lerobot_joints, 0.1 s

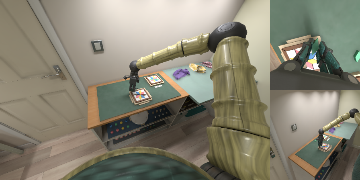R joints 119 28 47 103 -66 -53 -15, 750 -77 82, 3 11 -99, 95 -31 0, 21. Torso joints 587. Base. Camera 132 -13 641, 73 -10 -68, -14 -99 0
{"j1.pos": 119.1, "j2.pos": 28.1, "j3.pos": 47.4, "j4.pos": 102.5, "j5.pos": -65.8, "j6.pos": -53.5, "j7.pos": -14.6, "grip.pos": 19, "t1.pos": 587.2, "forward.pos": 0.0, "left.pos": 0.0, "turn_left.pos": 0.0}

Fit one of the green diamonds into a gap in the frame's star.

{"j1.pos": 119.7, "j2.pos": 32.6, "j3.pos": 46.8, "j4.pos": 107.2, "j5.pos": -67.8, "j6.pos": -53.0, "j7.pos": -20.4, "grip.pos": 15, "t1.pos": 589.0, "forward.pos": 0.0, "left.pos": 0.0, "turn_left.pos": 0.0}
